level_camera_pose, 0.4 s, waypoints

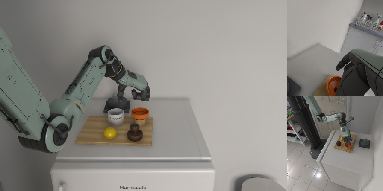R -41 432 997, -6 94 34, 98 -1 17, 62, tips 19 1 149, 20 111 150, 8 52 90, -13 49 80. Camera 551, 0 39 92, 100 0 0
R490608499494594534598499517062t500500500i500500500m500500500r500500500

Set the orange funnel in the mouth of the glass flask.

R497615490496594535599500514062t500501500
